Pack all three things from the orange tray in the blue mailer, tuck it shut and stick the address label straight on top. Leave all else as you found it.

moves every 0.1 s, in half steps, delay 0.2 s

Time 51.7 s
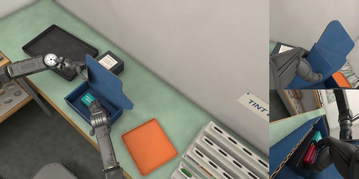C560 R471729349531588535427499568055t511508604i516575605m503575605r489569602l477570591e493692248 L459700384568528432429500430033t512488604i517442605m504443605r490444602l477443592e346690363

Lt501488498i500508498m500505499l500504500
Lt501489498i500508498m500506499r500502500l500504500
Lt500489498i500509498m500506499l500504500
Lt500490498i500508498m500506499r500502500
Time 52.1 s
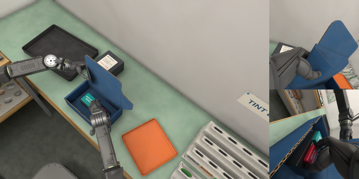C560 R471729350531588535427499568055t512508604i517575605m503575605r489568602l477570591e493692248 L460700384569528434431500428020t512481604i517448605m504448605r490444602l477448592e346689364

Lt500489498i500508498m500506499r500502499l500503500
L498500499t501489497i499508498m500506498r500502499l500504500
L498500500t501489496i499509497m500506498l500504500
Lt501487496i499510497m500507498
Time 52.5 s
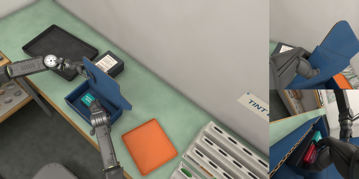C560 R471729349532588535427499568055t512508605i517575605m503576605r489568602l477570591e493691248 L460700384569528434431500428007t512473603i518454604m504453604r490446602l477452592e346689364

Lm500507498l500503500
Lt501484494i500510496r500501500l501501500
Lt501480493i500512496m501509497l501502499
Lt501479492i499512495m501509496
Lt501478492r500501500
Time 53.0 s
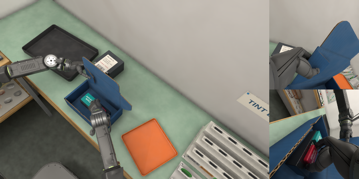C560 R471729349532588535427499568055t512508605i517575605m503576605r489568602l477570591e493691248 L460700384569528434431500428005t512473603i517456604m503456605r490447601l476456592e346690363

R500504498500502498500t501516498i500490500m500494499 L495500497500498500500t500489497i499506498m500504498l500501500
Rt500499500i500499500m500499500 L491502496500496500500t501500500i503500500m500499500r500499500l500500501
Ri500501500m500501500r500501500l500501500 L483502498t501501500i503499500r500498500l500499500
R500504500498500500500t500499500i500502500m500502500r500502500l500502500 L476502504500496500500t500501500i502498500m500498500r500497500l500498500
